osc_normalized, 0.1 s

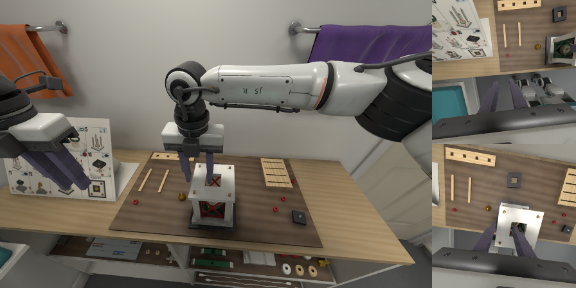R 418 74 1029, 0 0 -100, 0 -100 0, 48. L 337 342 1087, 0 0 -100, 6 -100 0, 31. Base. Head 4 40. Camera 155 7 1377, 76 6 -64, 8 -100 0

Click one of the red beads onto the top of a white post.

[-0.019, -0.075, 0.042, 0.000, 0.000, 0.000, 0.24, 0.060, -0.020, -0.136, 0.000, 0.001, -0.012, 0.52, 0.000, 0.000, 0.000, 0.000, 0.000]
